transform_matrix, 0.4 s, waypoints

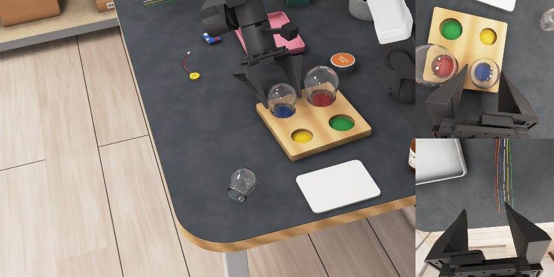R 398 -298 916, -7 -3 -100, -5 100 -2, 75. L 304 278 844, -6 58 -81, 100 9 -1, 64. Camera 604 1227 1656, -12 -73 -67, -96 24 -10
right matrix: -0.996 -0.052 -0.073 0.398 -0.050 0.998 -0.028 -0.298 0.074 -0.024 -0.997 0.916; gripper: 0.075
left matrix: -0.071 0.996 -0.060 0.304 0.806 0.093 0.584 0.278 0.587 -0.007 -0.810 0.844; gripper: 0.064

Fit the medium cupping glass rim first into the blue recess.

right matrix: -0.996 -0.052 -0.073 0.398 -0.051 0.998 -0.028 -0.298 0.074 -0.024 -0.997 0.916
left matrix: -0.065 0.996 -0.061 0.307 0.804 0.089 0.588 0.255 0.591 -0.011 -0.807 0.886; gripper: 0.071
